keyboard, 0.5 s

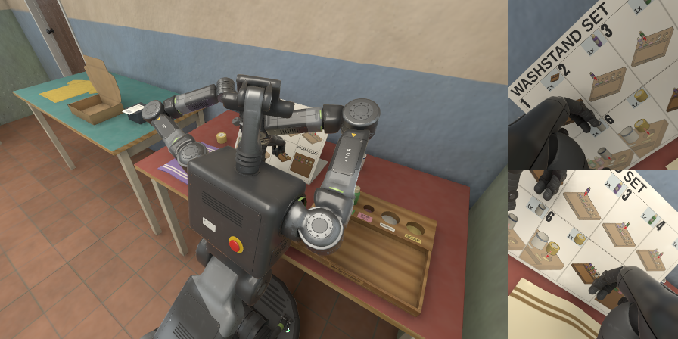R 49 579 774, -1 100 1, 63 0 78, 65, tips 15 7 124, 24 87 125, 6 87 125, -10 40 66, -21 39 60. L -37 539 945, -1 100 0, -63 -1 -78, 57, tips 15 -11 124, 24 -83 125, 6 -83 126, -10 -40 66, -22 -39 59. Base. Camera 707, -1 64 77, 100 2 0

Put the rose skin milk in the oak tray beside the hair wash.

R> a5 w2 L> a5 f1 w2 B -59 112 -3.4
